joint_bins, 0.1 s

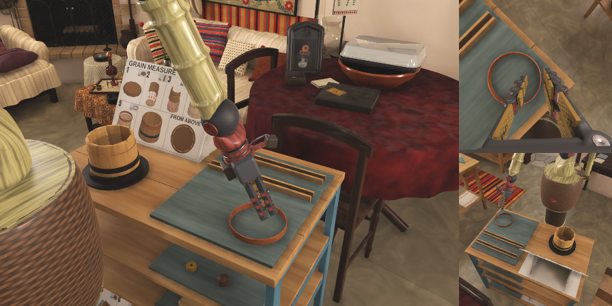R joints 42 9 67 82 -130 0 -50, 452 -379 130, 28 -25 -92, -67 -74 0, 32. Torso joints 406. Base. Camera -274 -741 766, 72 46 -51, 53 -85 -1

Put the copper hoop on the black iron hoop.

129 130 138 116 128 127 127 62 128 128 128 128
